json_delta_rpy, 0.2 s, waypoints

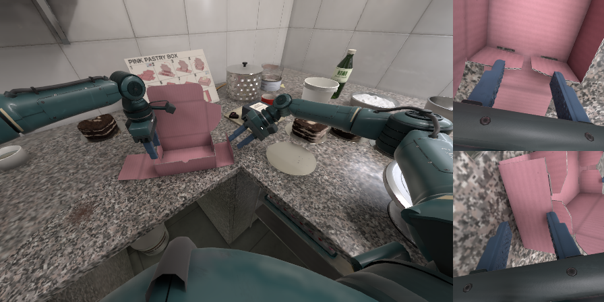R 537 -176 51, 4 78 -62, 3 62 78, 44. L 546 111 73, 1 -1 -100, -100 7 -1, 57. Base. Head -15 42. Camera 108 -23 411, 72 -19 -67, -26 -97 0

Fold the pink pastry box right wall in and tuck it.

{"right": {"position": {"x": 3.3, "y": 34.1, "z": -5.2}, "rotation": {"roll": 1.1, "pitch": 0.0, "yaw": -0.2}}, "left": {"position": {"x": -0.4, "y": 1.1, "z": -7.6}, "rotation": {"roll": 0.2, "pitch": 0.5, "yaw": -0.2}}, "base": {"forward": 0.1, "left": 0.1, "turn_left": 0.0}, "head": {"pan": -0.1, "tilt": 0.0}}
